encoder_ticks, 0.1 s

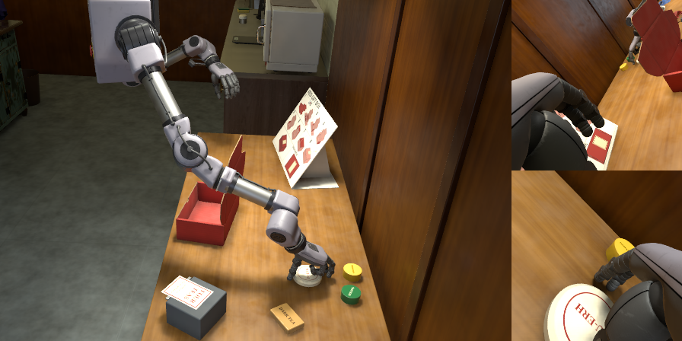R joints 15 40 46 65 -39 -39, 449 -637 797, 0 0 -100, 100 -7 0, 96, tips 15 -12 123, 26 105 124, 5 106 125, -11 40 66, -27 37 59. L joints -2 33 130 78 -77 -39, 401 192 1050, 12 -32 -94, -32 88 -34, 52, tips 15 -13 124, 24 -81 125, 5 -80 126, -14 -81 121, -35 -81 109. Torso joints 561. Base. Camera -95 -1640 1763, 29 82 -49, 95 -31 5
2217,2508,2571,2791,1607,1605,96,15,-12,123,26,105,124,5,106,125,-11,40,66,-27,37,59,2023,2425,3528,2930,1171,1601,52,15,-13,124,24,-81,125,5,-80,126,-14,-81,121,-35,-81,109,561,0,0,2048

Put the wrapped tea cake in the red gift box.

2217,2508,2571,2791,1607,1604,93,15,-8,124,25,97,125,5,101,125,-11,40,66,-27,38,59,2023,2425,3528,2930,1171,1601,52,15,-13,124,24,-81,125,5,-80,126,-14,-80,121,-35,-80,109,561,0,0,2048
